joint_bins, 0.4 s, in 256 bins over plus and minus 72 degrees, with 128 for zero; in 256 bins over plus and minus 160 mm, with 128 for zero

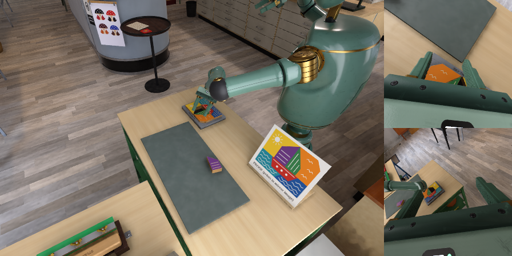R joints 88 55 -40 137 -127 91 21, 417 -129 479, 65 58 -50, 61 -79 -12, 110. L joints 76 43 -97 100 106 -144 28, 444 355 86, 1 69 -72, 100 1 2, 63. Torso joints 362. Base. Camera -84 1096 849, 44 -56 -70, -79 -61 -1

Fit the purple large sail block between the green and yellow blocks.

128 128 128 128 128 128 128 255 127 158 127 144 135 140 139 147 128 128 128 128
